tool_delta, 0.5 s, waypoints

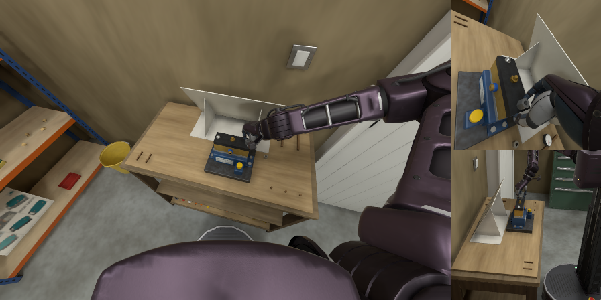R 86 461 334, 1 100 -1, -46 1 89, 19, tips 13 17 105, 12 61 105, 5 36 62, -8 33 55, -18 33 50. Base. Head 0 57. Camera 653, 0 84 54, 100 0 0

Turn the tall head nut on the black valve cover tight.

R499503499499500423499t500500500i500500500m500500500r500500500l501500499 B500500500 E500500
